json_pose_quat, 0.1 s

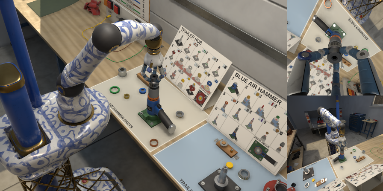R 439 -66 268, 4 1 -100, -18 98 0, 37, tips 0 -27 146, 24 8 145, -21 17 146. Base. Camera -284 -983 1231, 43 59 -68, 81 -58 0
{"arm": {"position": [0.439, -0.066, 0.268], "rotation": [0.019, -0.092, 0.996, 0.001], "gripper": 0.037, "thumb": [0.000, -0.027, 0.146], "index": [0.024, 0.008, 0.145], "middle": [-0.021, 0.017, 0.146]}, "base": [0.000, 0.000, 0.000]}

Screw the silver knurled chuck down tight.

{"arm": {"position": [0.439, -0.066, 0.269], "rotation": [0.016, -0.118, 0.993, -0.002], "gripper": 0.039, "thumb": [0.000, -0.028, 0.145], "index": [0.025, 0.007, 0.145], "middle": [-0.020, 0.018, 0.146]}}
